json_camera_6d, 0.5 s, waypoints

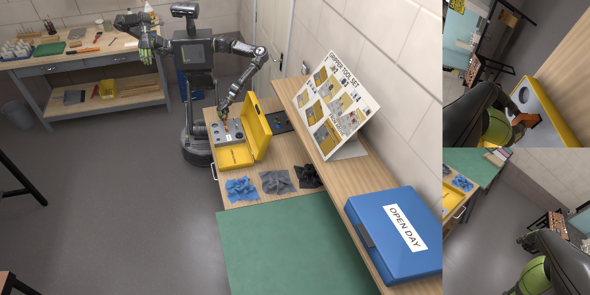R -424 -544 1763, 6 68 73, 0 73 -68, 96, tips 15 -12 123, 21 106 124, 4 106 125, -13 107 122, -28 104 102. L 16 -193 1977, 13 90 42, 98 -18 10, 4, tips 15 -32 124, 16 -56 125, 7 -45 62, -10 -43 56, -22 -42 51. Base. Camera 1397, -6 -68 -73
{"right": {"position": [-0.424, -0.544, 1.763], "rotation": [0.998, -0.037, -0.043, -0.002, 0.733, -0.680], "gripper": 0.096, "thumb": [0.015, -0.012, 0.123], "index": [0.021, 0.106, 0.124], "middle": [0.004, 0.106, 0.125], "ring": [-0.013, 0.107, 0.122], "little": [-0.028, 0.104, 0.102]}, "left": {"position": [0.016, -0.193, 1.977], "rotation": [-0.162, -0.397, 0.904, 0.979, -0.181, 0.096], "gripper": 0.004, "thumb": [0.015, -0.032, 0.124], "index": [0.016, -0.056, 0.125], "middle": [0.007, -0.045, 0.062], "ring": [-0.010, -0.043, 0.056], "little": [-0.022, -0.042, 0.051]}, "base": [0.000, 0.000, 0.000]}

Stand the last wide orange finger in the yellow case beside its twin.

{"right": {"position": [-0.424, -0.544, 1.763], "rotation": [0.998, -0.037, -0.043, -0.002, 0.732, -0.682], "gripper": 0.096, "thumb": [0.015, -0.012, 0.123], "index": [0.021, 0.106, 0.124], "middle": [0.004, 0.106, 0.125], "ring": [-0.013, 0.107, 0.122], "little": [-0.028, 0.104, 0.102]}, "left": {"position": [0.016, -0.191, 1.978], "rotation": [-0.170, -0.396, 0.902, 0.977, -0.187, 0.101], "gripper": 0.000, "thumb": [0.016, -0.044, 0.120], "index": [0.018, -0.044, 0.120], "middle": [0.007, -0.045, 0.062], "ring": [-0.010, -0.043, 0.056], "little": [-0.022, -0.042, 0.051]}, "base": [0.000, 0.000, -0.001]}
